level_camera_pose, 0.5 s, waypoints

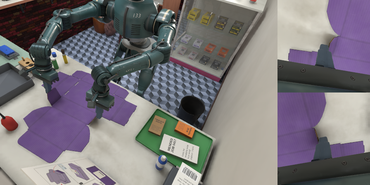R -393 630 542, -9 98 -19, -90 0 44, 0. L -127 629 413, -10 98 -20, -89 0 45, 0. Base. Camera 1495, 6 74 67, 100 -8 0
R402658386491598481410500544000 L468657353490598480411500545000 B500500500

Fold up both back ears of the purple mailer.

R419660382504597475410514541000 L461663364471595491415478548000
